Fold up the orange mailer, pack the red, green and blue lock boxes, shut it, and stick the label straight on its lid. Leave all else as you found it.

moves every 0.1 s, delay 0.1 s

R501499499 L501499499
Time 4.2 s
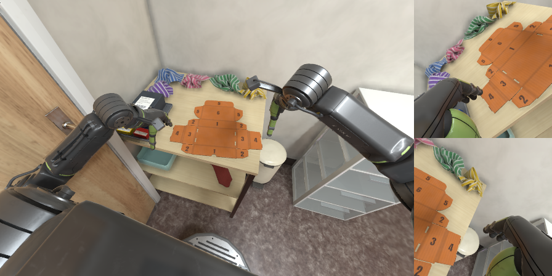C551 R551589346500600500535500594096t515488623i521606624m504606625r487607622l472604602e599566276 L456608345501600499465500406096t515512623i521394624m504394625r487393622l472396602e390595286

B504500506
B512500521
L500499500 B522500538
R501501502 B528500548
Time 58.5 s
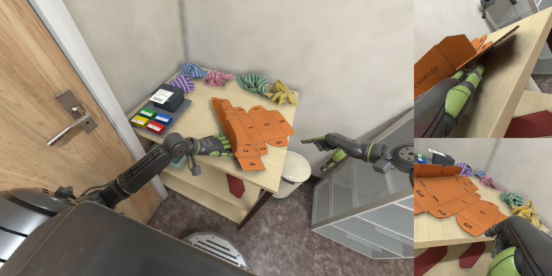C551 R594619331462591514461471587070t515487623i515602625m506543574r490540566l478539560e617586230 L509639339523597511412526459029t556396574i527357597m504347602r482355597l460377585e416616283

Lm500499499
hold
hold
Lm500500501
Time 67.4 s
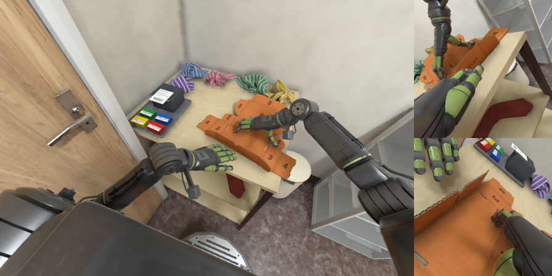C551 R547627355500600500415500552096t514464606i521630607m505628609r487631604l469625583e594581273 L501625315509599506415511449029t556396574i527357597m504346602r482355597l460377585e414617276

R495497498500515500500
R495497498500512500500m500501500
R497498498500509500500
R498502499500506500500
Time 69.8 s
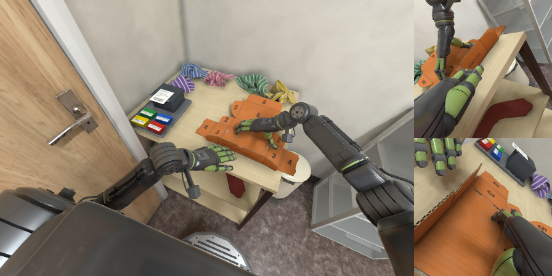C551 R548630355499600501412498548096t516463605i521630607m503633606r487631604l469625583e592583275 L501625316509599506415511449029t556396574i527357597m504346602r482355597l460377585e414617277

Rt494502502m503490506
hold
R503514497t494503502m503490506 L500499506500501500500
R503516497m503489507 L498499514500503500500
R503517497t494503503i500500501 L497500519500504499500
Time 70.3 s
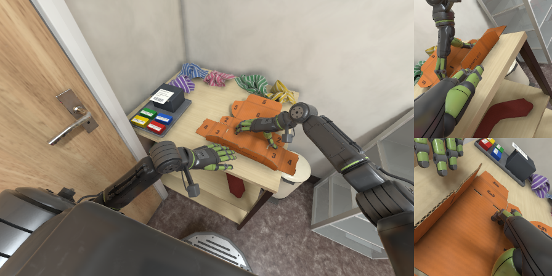C551 R548630356499600502413498548096t516463605i521630607m504633606r487631604l469625583e592583275 L501625319510599506414511450029t556396574i527357597m504346602r482355597l460377585e414616279

Rt494503503m504488507 L498500520500505499500e496496510
Rt493504503 L501501519501504498500
Rm503487507 L506503517502502496500
Rt493504504i499499500m503487508 L509504516503500494500r500501501
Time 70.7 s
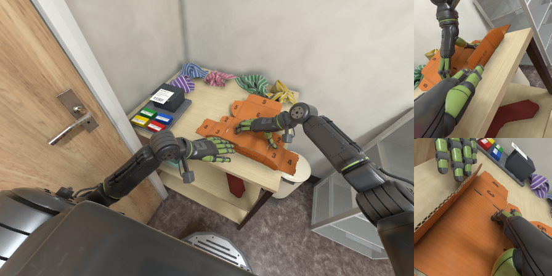C551 R548630356499600502413498549096t516463605i521630607m504632606r487631604l469625583e593583275 L501626326514599507412515456029t556396574i527357597m504346602r483356598l460377585e413614282

L510506516503499494500r499501501
Rt493505504m503486508 L509508516503499494500r499500501
L509510516503500495500
Rt492505504m503485508 L509509515502500497500r498498499
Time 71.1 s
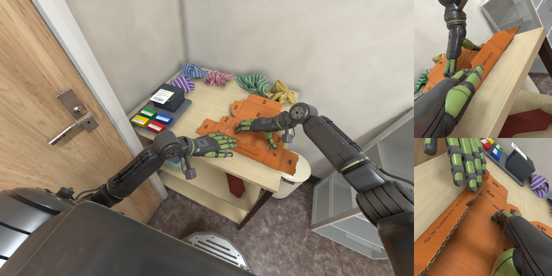C551 R548630356499600502413498549096t516463605i521630607m504632607r487631604l469625583e593583275 L505629333522597511414525456029t556396574i527357597m504346602r484357600l460377585e414616281

L509506514r498498497
L508504514r497498498
Rm503484508 L507504514m500499499r497498498
L506507512r498499499
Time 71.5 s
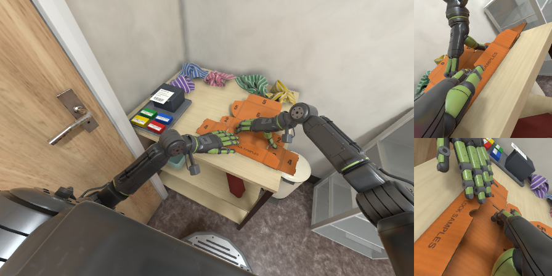C551 R548630356499600502413498549096t515463605i521629607m504632607r487631604l469625583e593583275 L509631338524596513414527457030t556396574i527357597m506345600r481354597l460377585e417616284

L505511508499499499500m498500499r501501500
Rm503483509 L503512504500500499500r502503503
Rt492506505i500501500 L501513502500500500500i500500501m500502502r502504504
L500515500499500501500m500503502r501500499
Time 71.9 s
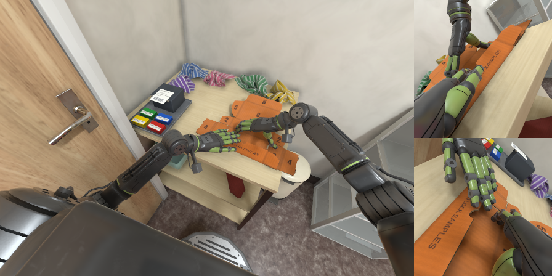C551 R548630356499600502413498549096t515463605i521630607m504632607r487631604l469625583e593583275 L510633341527595515415531457030t556396574i527357597m504344600r482355598l460377585e418617283

Rm503482509 L499516499498500501500i499500500m499503503r501500499
Rt491506505i500499500 L499516498i500501500r502504503
Li500501500m500504503r502501500
Rm503481509 Li500500501m500504503r502504503
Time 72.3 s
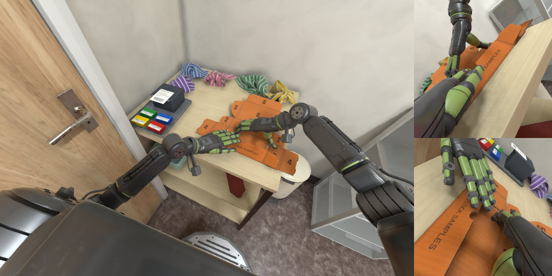C551 R548630356499600502413498549096t515463605i521630607m504632607r487631604l469625583e593583275 L511635341530594517416534458030t556396574i527357596m504344599r481354596l460377585e417617281

Li500501501m500504503r502501500
Li500501501m501504502r503504503
Rm503480509 L498513498i500501500r502502499
L499513499m501502500
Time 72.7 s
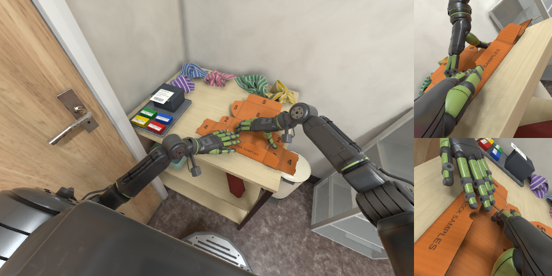C551 R548630356499600502413498549096t515463605i521629607m504632608r487631604l469625583e593583275 L511635341530594516416534458031t556396574i527355596m504344598r482355596l460376583e417617281

L499513499m501506505r502499497l500501502
Rm503479509 L499513499i499501501m501504505r501496495
L499513499i499502502r501500501
Rm503479508 L499514499m502505507r500502504l500504505
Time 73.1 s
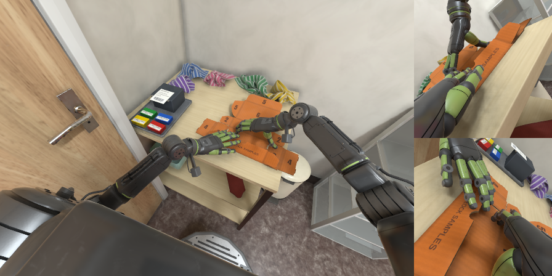C551 R548630356499600502413498549096t515463605i521629607m504632608r487631604l469625583e593583275 L511636341531594516416535458032t556396574i527354594m503343596r483353592l460374581e417617281

Li499503502r499502505l500505505
Rm503479508 Li499503502m502506508l500505505
Li499503502m502507509r499503504l501505505
Li499503502m503507509l501503504
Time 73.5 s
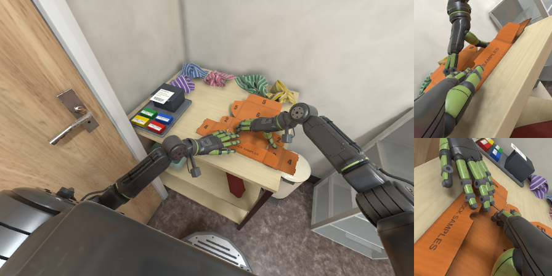C551 R548630356498600503413497549096t515463605i521629607m505628608r487631604l469625583e593583275 L511636341531594517416535458032t556396574i527355595m503343597r482353595l459376583e417617281

Li499502501m503509511r499504505l501505506
R502511498 L499515499i499502500
R501500500m502483509 Li499501499r500504505l501504505
R502489500t494506504m502485508 L498516498i499500497m503509511r500505506l501504505
R504479498t500504502i500499501m501489506r500499501l500499501e506486504 Li499502501m503510511l501505506
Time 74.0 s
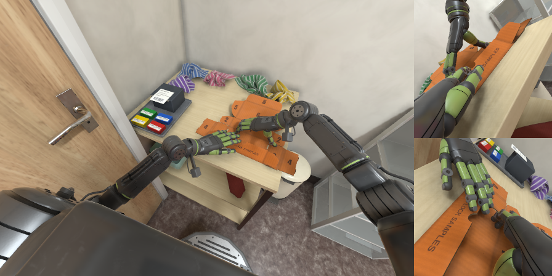C551 R548627355499600501412499548096t507468609i521629607m506616615r487631604l469625583e593581275 L511636341531593518416536458032t556396574i527354592m504343597r483353595l460376583e416617280

R509473495500501500500t506506506i500488510m498495507r500488510l502490510 Lm503509510r499506507
R516474491502504502500t507509507m498496507 Li499502504m503510511l501506506
R527482486503508504500t506508506i500488509m498495506r500488509l502493508 L497515496i499502504r499506507
R538493482504512505500t503506504i500488508m499491504r500488508l501493507 Lr500507507l501505506
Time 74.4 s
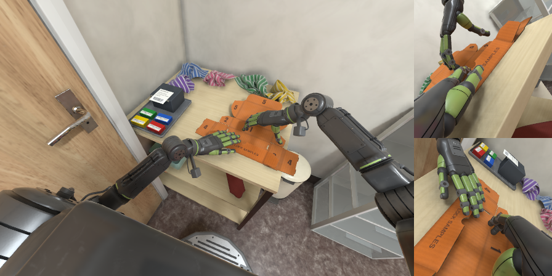C551 R555617351497600504415495553096t514477616i521618617m505610623r487619614l471616593e601578269 L511637341531593518416536458032t556396574i527354593m504344598r482354596l460377584e416617280

R545500480505513506500t501504502i500488507m499489502r500488507l501491508 Li499503504m502509511r500507507l502506506
R547501481505512506500t500504502i500487506m500490501r500488505l500489508 L497515495i499503505m502510511r500506507l502505506
R547501482504511505500t500506503i500487503m500487500r500488502l500490507 Li499504505m502511512r500506507
R547502483504511505500t500507504i500490501m500487500r500489501l500490506e521498461 Li499504505m503512513l502505506
